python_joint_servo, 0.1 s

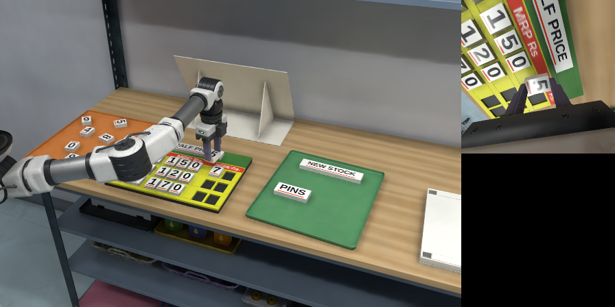R joints 46 100 -88 72 -81 95 -85, 850 -98 953, 1 0 -100, 93 37 1, 45. Torso joints 592. Base. Camera 103 -1171 1801, 51 67 -55, 79 -61 -1
arm.servo_j([0.798, 1.748, -1.528, 1.254, -1.416, 1.656, -1.482])
arm.gripper.move(0.045)
torso.move(0.592)
base.move(0.000, 0.000, 0.000)

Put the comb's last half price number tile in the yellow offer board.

arm.servo_j([0.825, 1.738, -1.532, 1.184, -1.429, 1.660, -1.667])
arm.gripper.move(0.035)
